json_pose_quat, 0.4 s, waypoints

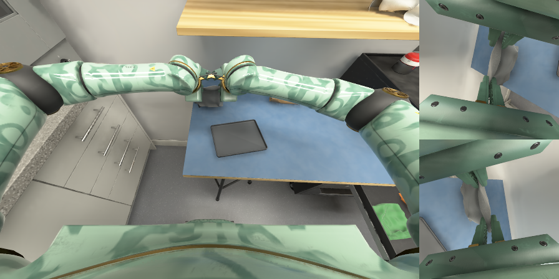R 618 -47 946, 70 16 -70, 71 0 71, 10. L 617 36 946, 70 -16 -70, -71 0 -71, 4. Base. Head 0 58. Camera 158 0 1302, 53 0 -85, 0 -100 0
{"right": {"position": [0.618, -0.047, 0.946], "rotation": [0.217, 0.629, 0.674, 0.322], "gripper": 0.010}, "left": {"position": [0.617, 0.036, 0.946], "rotation": [0.217, -0.629, 0.674, -0.320], "gripper": 0.004}, "base": [0.000, 0.000, 0.000], "head": [-0.001, 1.013]}

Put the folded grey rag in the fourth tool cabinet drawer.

{"right": {"position": [0.584, -0.045, 0.967], "rotation": [0.200, 0.636, 0.679, 0.307], "gripper": 0.006}, "left": {"position": [0.584, 0.040, 0.968], "rotation": [0.203, -0.635, 0.679, -0.308], "gripper": 0.001}}
